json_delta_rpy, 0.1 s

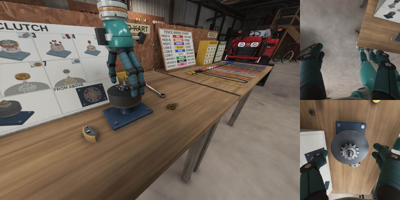R 421 -213 106, 0 -1 -100, -100 2 0, 113, tips 0 -66 146, 12 65 147, -12 64 147. L 445 355 426, 0 0 -100, 0 -100 0, 126, tips 0 75 145, 12 -74 147, -12 -74 147. Base. Head -46 30. Camera 171 -65 212, 60 -62 -50, -72 -70 0

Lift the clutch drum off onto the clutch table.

{"right": {"position": {"x": 0.1, "y": 0.0, "z": -6.3}, "grip": 0.89}}
